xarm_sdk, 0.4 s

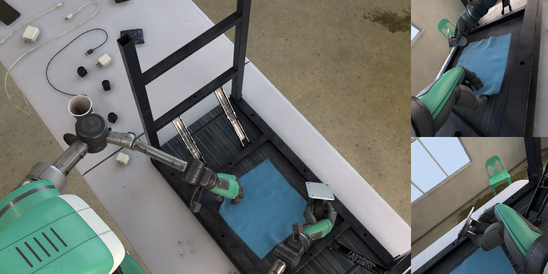R 792 -229 817, 63 67 -39, 73 -68 0, 32, tips 14 22 124, 18 69 125, 4 69 125, -13 68 122, -28 64 109. L 580 -31 771, 1 0 -100, -71 71 -1, 26, tips 15 -26 125, 21 -67 126, 4 -66 125, -13 -66 122, -27 -67 109. Camera 247 -386 2340, 24 33 -91, 79 -61 -2
right.set_servo_cartesian([792.4, -229.1, 816.8, 179.9, -67.3, 47.1])
right.set_gripper_position(282)
right.move_thumb(13.8, 22.1, 124.1)
right.move_index(18.3, 68.9, 125.3)
right.move_middle(3.9, 68.8, 125.0)
right.move_ring(-13.1, 68.4, 121.6)
right.move_little(-27.8, 64.2, 109.0)
left.set_servo_cartesian([580.1, -30.7, 771.2, -179.6, 0.1, -135.2])
left.set_gripper_position(230)
left.move_thumb(15.4, -25.8, 124.6)
left.move_index(20.8, -67.2, 125.9)
left.move_middle(4.2, -66.2, 125.4)
left.move_ring(-12.6, -66.5, 121.6)
left.move_little(-27.3, -67.3, 109.1)

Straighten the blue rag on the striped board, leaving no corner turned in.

right.set_servo_cartesian([792.8, -228.9, 817.0, 179.8, -67.3, 47.2])
right.set_gripper_position(148)
right.move_thumb(16.5, 69.1, 102.1)
right.move_index(19.7, 40.6, 114.5)
right.move_middle(4.8, 53.8, 119.2)
right.move_ring(-11.7, 60.1, 119.2)
right.move_little(-27.0, 64.3, 109.0)
left.set_servo_cartesian([581.1, -30.6, 767.0, -180.3, 0.1, -135.1])
left.set_gripper_position(80)
left.move_thumb(15.5, -33.9, 124.6)
left.move_index(20.8, -55.8, 125.2)
left.move_middle(4.2, -58.1, 125.5)
left.move_ring(-12.6, -58.3, 121.6)
left.move_little(-27.6, -59.1, 109.1)
